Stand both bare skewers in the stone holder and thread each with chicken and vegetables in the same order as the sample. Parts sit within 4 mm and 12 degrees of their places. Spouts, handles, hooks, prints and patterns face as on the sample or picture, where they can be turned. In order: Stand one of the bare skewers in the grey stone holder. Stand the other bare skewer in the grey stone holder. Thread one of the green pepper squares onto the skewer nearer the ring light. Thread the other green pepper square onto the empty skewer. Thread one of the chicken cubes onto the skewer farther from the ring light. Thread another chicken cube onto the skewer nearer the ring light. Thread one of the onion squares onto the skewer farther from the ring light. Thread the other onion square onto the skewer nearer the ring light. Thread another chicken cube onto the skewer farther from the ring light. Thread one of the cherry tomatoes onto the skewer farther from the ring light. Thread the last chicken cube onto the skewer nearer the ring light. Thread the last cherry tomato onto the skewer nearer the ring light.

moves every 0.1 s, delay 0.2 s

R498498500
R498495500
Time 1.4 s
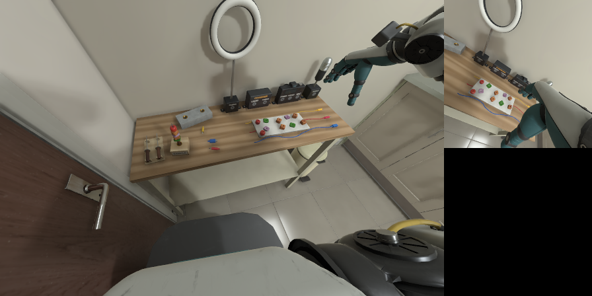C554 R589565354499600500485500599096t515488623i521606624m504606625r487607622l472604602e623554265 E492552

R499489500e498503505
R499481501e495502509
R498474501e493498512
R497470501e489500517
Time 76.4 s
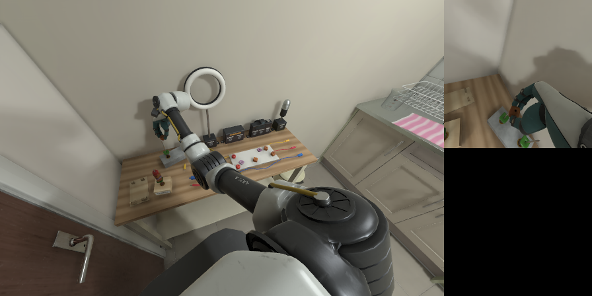C547 R425624384488597477415501553017t515531624i524562625m506563625r490543556l478542551e491596316 E464547

hold
R499498499
hold
hold
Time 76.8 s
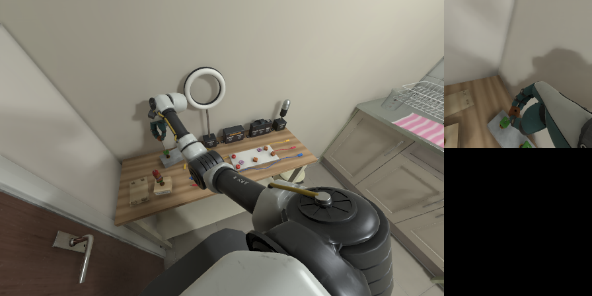C547 R423625384487597478415501553017t515531624i524562625m507563625r490543556l478542551e489595316 E464547

R500499498t502519494i498491497m499491496
R500500499t503520494i498490497m499490496
R500503499t503521493
R500505499
R500507499t502520493i498489496
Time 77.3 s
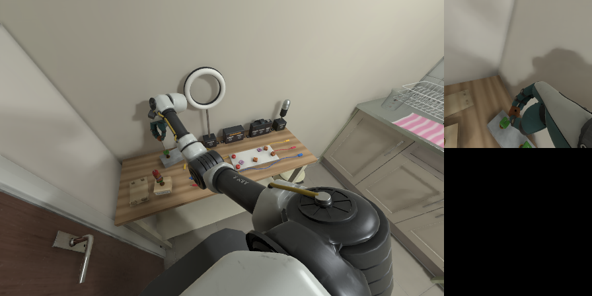C547 R423625384487597478415501553017t516531624i524562625m506563625r490543556l478542551e489595316 E464547

R500507499
R500505499
R500506498500501500500
hold
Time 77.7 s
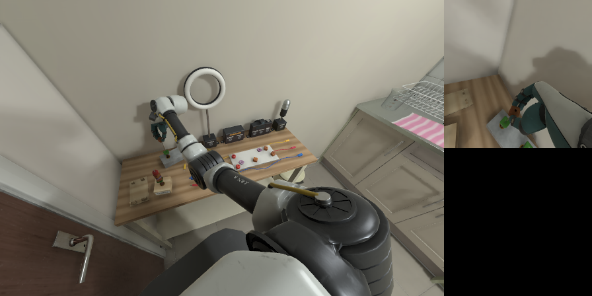C547 R422628385487597478415500553017t516531624i523563625m506562625r490543556l478542551e489595316 E464547

hold
hold
R501506497t500523492i498487496m500489496
R502508497m500489495
R502510497t500524491
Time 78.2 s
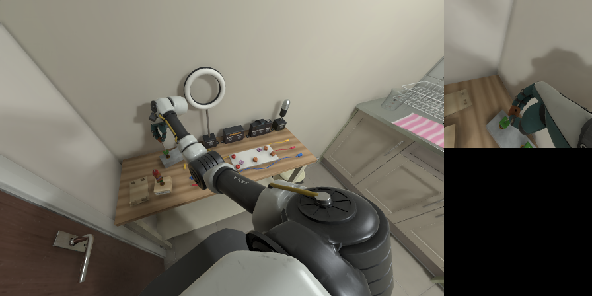C547 R422628385486597479415499553016t517531624i523563625m506562625r490543556l478542551e489595316 E464547

R502510497
R502510496
hold
R501509497
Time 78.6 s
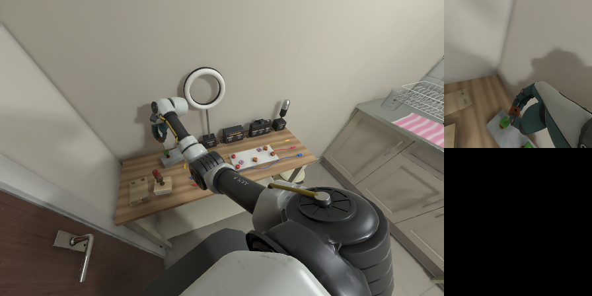C547 R422629385485597479415499553016t517531624i523563625m506562624r490543556l478542551e489596316 E464547

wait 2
R501510497
R501512497
R501514497
R502515497
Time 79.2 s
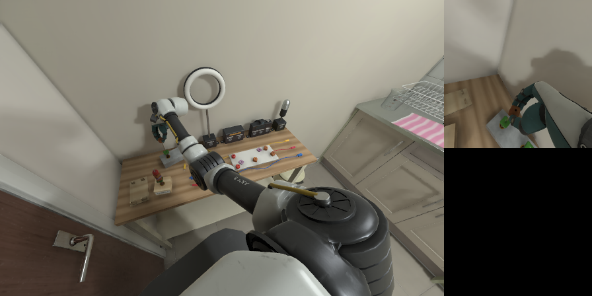C547 R422629385485597479415499553016t517532624i523563625m506562624r490543556l478542551e489596316 E464547

R502515497
hold
hold
hold
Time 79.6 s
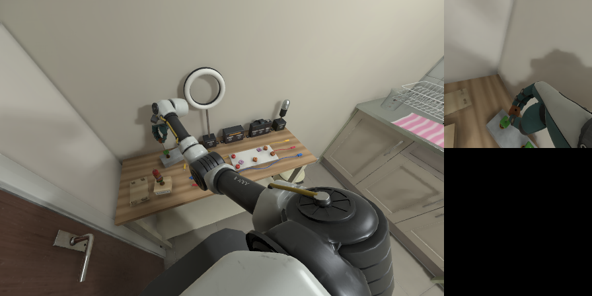C547 R422630386485597479415498553016t517532624i523563625m506562624r490543556l478542551e489596316 E464547

R502514497
R502516497
R502518496
R502518496
hold
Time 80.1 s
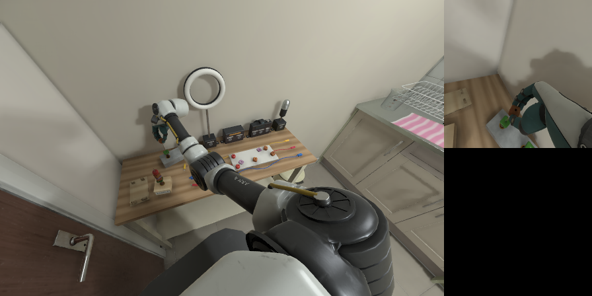C547 R422631386485597479415498553016t517532624i523563625m506562624r490543556l478542551e489596316 E464547

hold
hold
R501514497
R501517497
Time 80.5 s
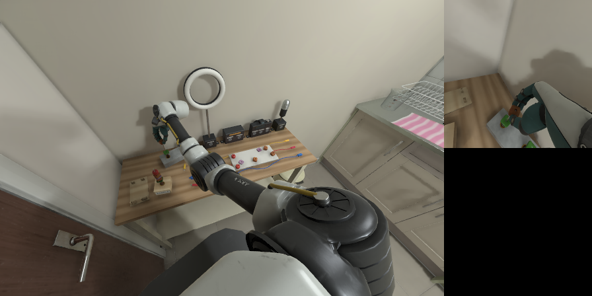C547 R422632385485597479415498553016t517532624i523563625m506562624r490543556l478542551e489597316 E464547

R501520497
R501523497
R501526497
R502528497
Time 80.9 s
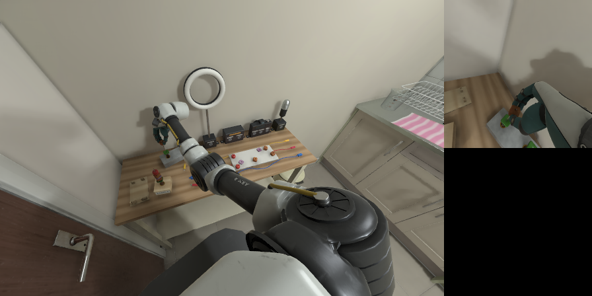C547 R422634386485597479415498553016t517532624i523563625m506562624r490543556l478542551e489597316 E464547

R502528497
R502528497
R502527497
R502527496
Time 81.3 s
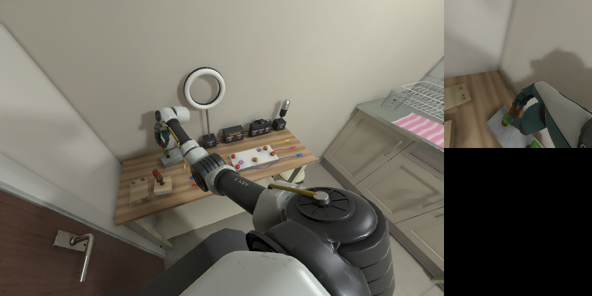C547 R422640386485597479415498553016t517532624i523563625m507562624r490543556l478542551e489597316 E464547

R502527496
R501527496
R502526496
R502524496
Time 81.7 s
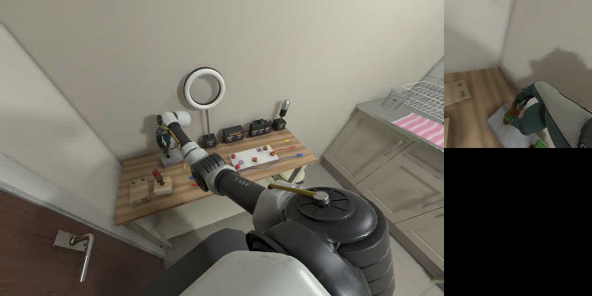C547 R422646386485597479416499553016t517532624i523563625m507562624r490543556l478542551e490597316 E464547

R502521496
R501518497
hold
hold
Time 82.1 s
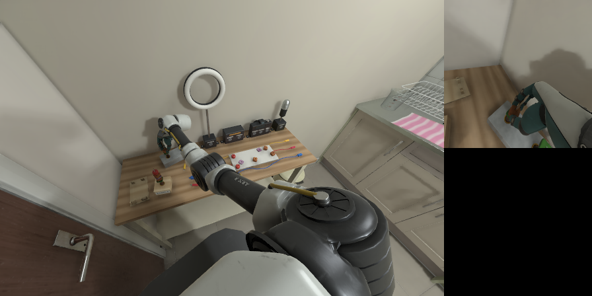C547 R422649386485597479416498553016t517532624i523563625m507562624r490543556l478542551e489597316 E464547

hold
R501509496
R501504496t501519494i499491497m499492497
R500502497t500506498i500497499m500497499
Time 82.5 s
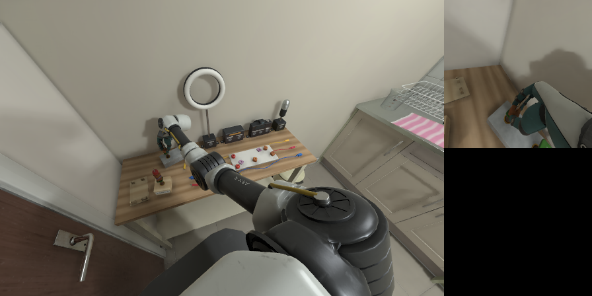C547 R422649386485597479416498553016t517531624i523562625m507561624r490543556l478542551e489596317 E464547

R500500498t500499500i500501500m500501500
R501499497t500497500i500503500m500503500
R501497497t500496500i499505500m500505500
R501495497t499491500i500510500m500511501r500500503l500499504
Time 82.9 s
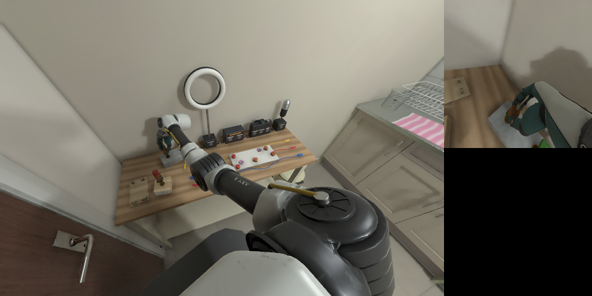C547 R422649385486597478415500553020t517529624i524564625m506563624r490543556l478542551e490597315 E464547

R500490498i500508500m500508501r500499504l500499503
R502485500t499495500m500505501r500498507l501498506
R505479502501501500500i500501500l500499503
R512472504502503501500t499500500r500501503l500500503
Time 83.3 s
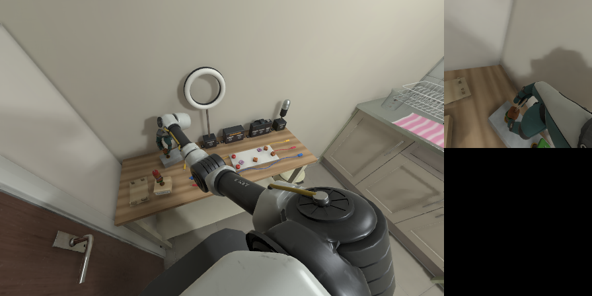C547 R423647385486597478415500553037t516521624i524573625m506573625r490542559l478540554e490598315 E464547

R520468505502506501500r500500502l500500502
R529465506502508502500r500500502l501499502
R537466505502510502500l501500501
R544471501502513501500r500499501l501500501
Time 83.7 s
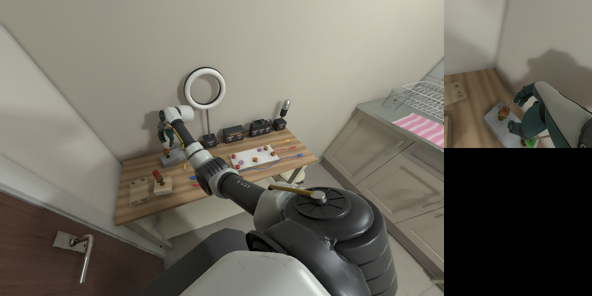C547 R429636387484597481419498558038t515520624i524574625m506573625r490541564l478540558e493601314 E464547

R548478496502514501500l500500501
R551488492500514501500
R554497490499515500500
R555504490498515499500
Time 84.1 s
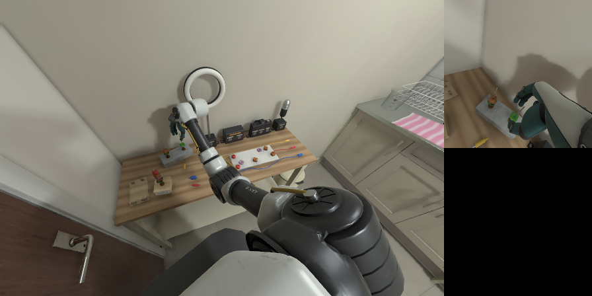C547 R446626388479597488431494572038t515520624i524574625m506573625r490540566l479539559e504610312 E464547

R556509493498515499500
R556510497498514500500
R557510500498513500500
R556508503499513500500
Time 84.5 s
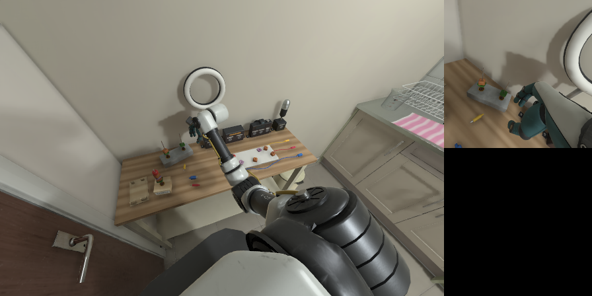C547 R469628386477597490447496585038t515520624i524574625m506573625r490540566l478539560e522620308 E464547

R556507505499513500500
R556507507499513500500
R556509508499513500500
R555513509500513500500
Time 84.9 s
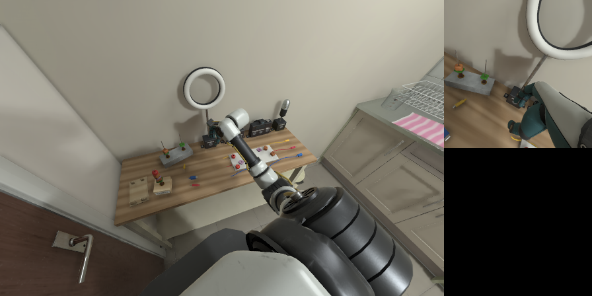C547 R492632388475597493464497593038t515520624i524574625m506573625r490540566l478539560e549620306 E464547

R554515509500512500500
R553518510499512500500
R552519512499513500500
R552520513499513499500
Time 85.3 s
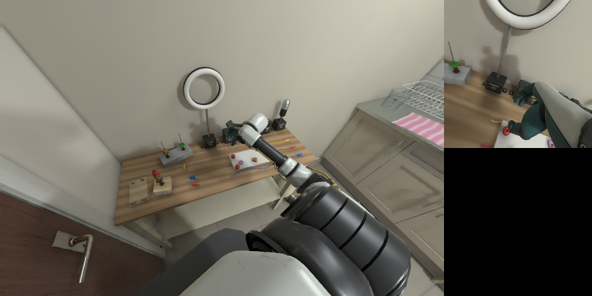C547 R514638392474596497481498598038t515520624i524574625m506573625r490540566l478539560e575609304 E464547

R552518514499512499500
R552517515500512499500
R553516515500513500500
R552516513500512500500
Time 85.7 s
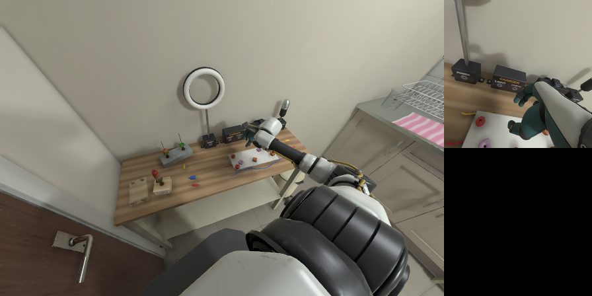C547 R536647398474597500499500600038t515520624i524574625m506573625r490540566l478539560e589596303 E464547

R550515511500511499500
R542514509500510499500
R534511506500508500500
R524508503501506500500
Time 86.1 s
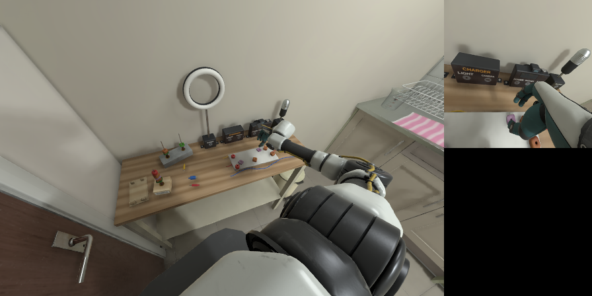C547 R557654404474597504515500599038t515520624i524574625m506573625r490540566l478539560e594589303 E464547

R515504501501504499500
R506501500
hold
hold
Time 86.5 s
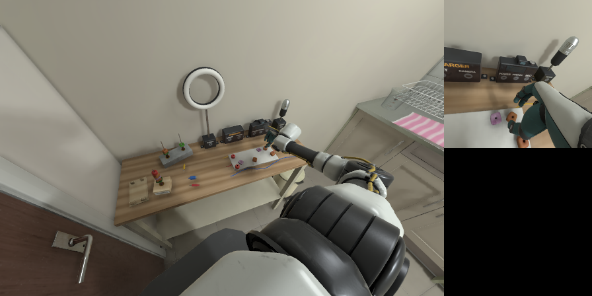C547 R566657406475596506522500597038t515520624i524574625m506573625r490540566l478539560e594589302 E464547

R499499499
hold
hold
hold
hold
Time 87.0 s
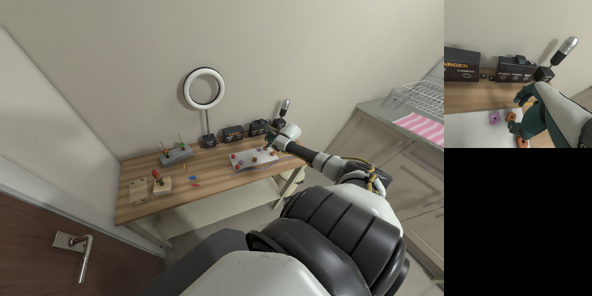C547 R566657406475597506523499597038t515520624i524574625m506573625r490540566l478539560e594590302 E464547

R498498499
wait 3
R499500498
R499503498
R500508498
R500512498500501500500t500505500i500496500m500495500
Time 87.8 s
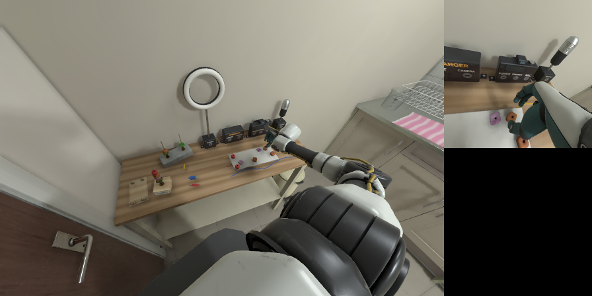C547 R566658406475597506523499597038t515520624i524574625m506573625r490540566l478539560e594590302 E464547

R500514498
R500514499i500496500m500495500
R499510499500500500500t500504500i500496500m500495500
R499506499i500496500m500495500
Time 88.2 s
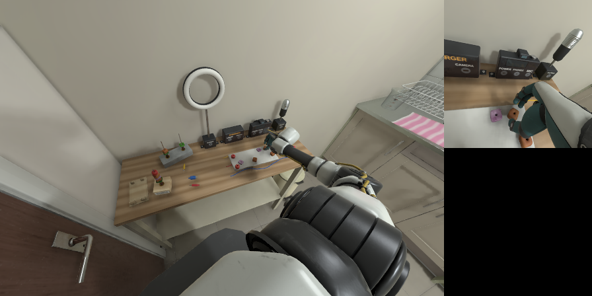C547 R566663405475597506523500597030t515524624i524570625m506569625r490540566l478539560e591595301 E464547

R499502499t500504500i500496500m500495500
Rt500504500i500496500m500495500
Rt500499500i500495500m500499500
Ri500495500
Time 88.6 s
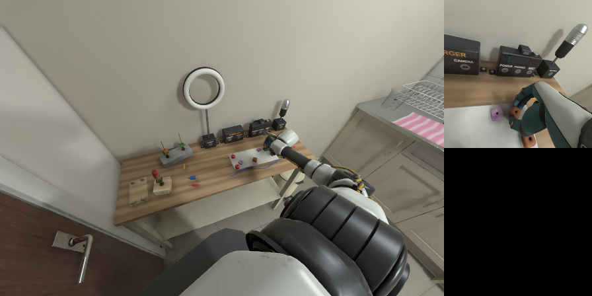C547 R566666405475597506523500597023t515527624i524566625m506564625r490540566l478539560e588599301 E464547

Rt500504499i500499500m500498499
Rt501512497i499498499m500494498r500500499l501500498
Rt501516496i499497498m500493497r500500497
R499497499t501513497i499495498l501500497
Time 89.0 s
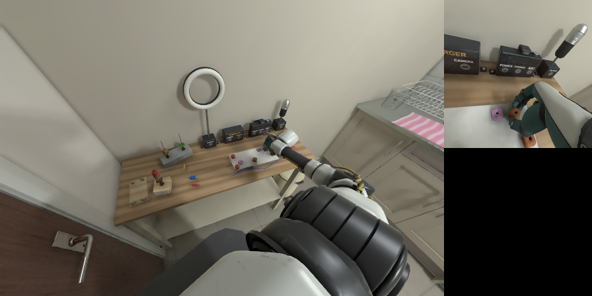C547 R566666405475597506523500597021t515527624i524563626m506563625r490540566l478539560e588599301 E464547

R499494499r500500497
R496489499r500500497l501500497
R491485497t500512497r500500497
R484481496500500501500m499493498r500500497l500500498
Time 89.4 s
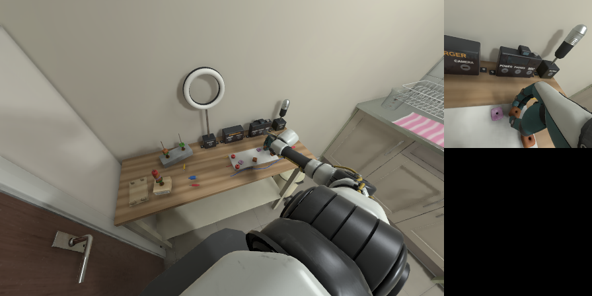C547 R566665405475597506523500597018t516529624i523563625m507562625r490540562l479539556e589598301 E464547

R476477495500500502500t501513497i499494499r500500497l500500498
R467475493500500503500m499492497l500501498
R458474492500500503500t501513496i499494498r500501498l500501498
R452476490500501503500
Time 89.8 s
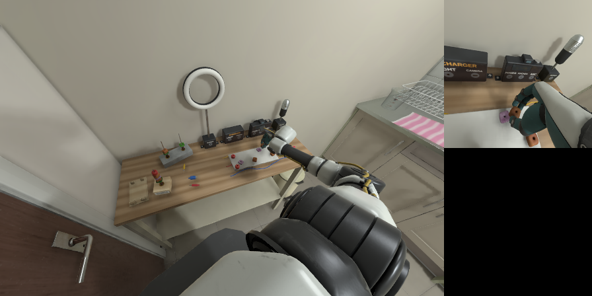C547 R559658404473596507524500597018t515530624i523563625m506562626r491540559l479539553e592594301 E464547

R447477489500501503500t501515495i499493497m500491496l500501499
R445480489500501503500t501516495i499493498r499501499
R445481491501502502500l500501499
R444482492501502502500r499501499l500501499
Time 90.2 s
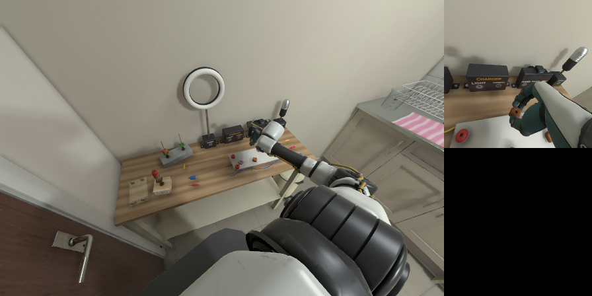C547 R539649400469595507525501597018t516530624i523563625m506562625r491541557l479541552e589598301 E464547

R443483494500502501500
R442484495500502500500
R442484496500503500500r500502499
R442484496500503500500
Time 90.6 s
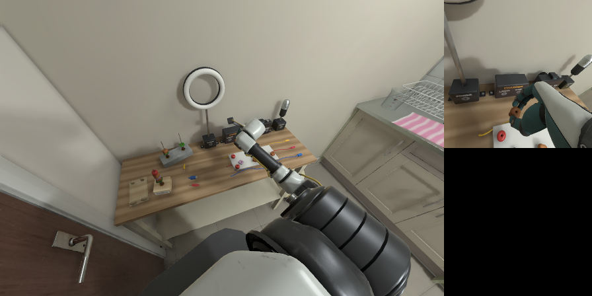C547 R520643397467594508527501596018t516530624i523563625m507562625r490541556l478542551e570615301 E464547

R442483496499503499500
R443483495499503498500
R443483495499503497500
R444483496500503497500
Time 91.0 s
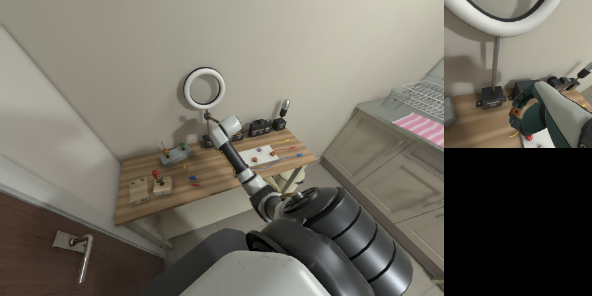C547 R497637396468594509531501595018t516530624i523563625m507562625r490543555l478542551e538624302 E464547

R444482497500503497500
R443483499499503498500
R444484503499503498500
R447486506500502498500
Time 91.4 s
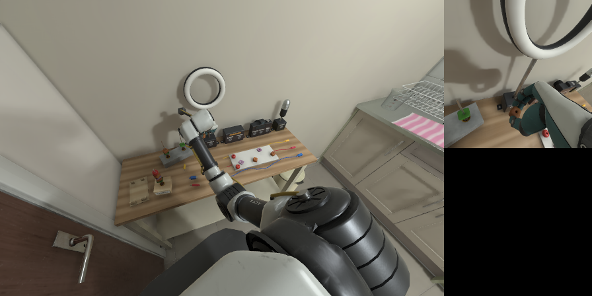C547 R472629395473596510536501593018t516530624i523563625m507562625r490543555l478542551e509620301 E464547

R452489507501502499500
R459492506
R468494505
R478496503500500500500
